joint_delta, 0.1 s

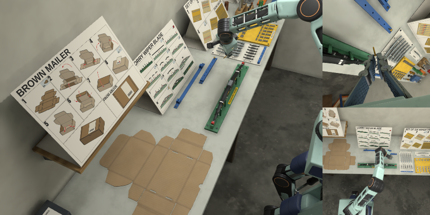R joints 48 51 38 83 -72 60 -34, 566 -378 982, 4 -53 -85, 78 -51 35, 7. Torso joints 400. Base. Camera 257 858 1926, 35 -58 -73, -89 -45 -7

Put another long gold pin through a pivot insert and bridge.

R599471552570567429573493 T502 B500500500
